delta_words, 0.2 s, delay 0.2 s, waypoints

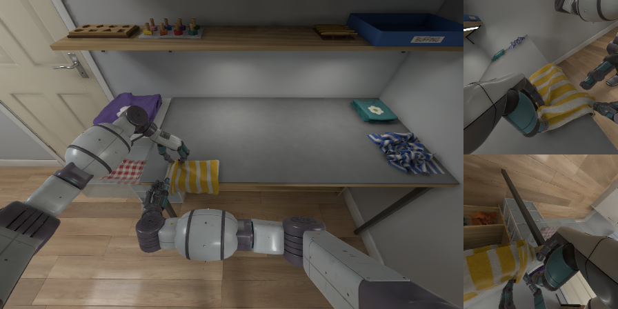R -291 660 414, 9 0 100, -75 66 7, 30, tips 22 33 154, 30 83 154, 6 83 155. L -261 658 545, 0 100 -1, -100 0 -1, 30, tips 21 -32 153, 30 -84 155, 6 -83 154. Base. Head 0 49. Camera 1493, 0 75 66, 100 0 0

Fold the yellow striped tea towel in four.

R near 3 tipaway 0 close 1t500501500i500500500m500499500 L left 2 down 1 close 1t500499500i500501500m500500500 B500500500 E500500
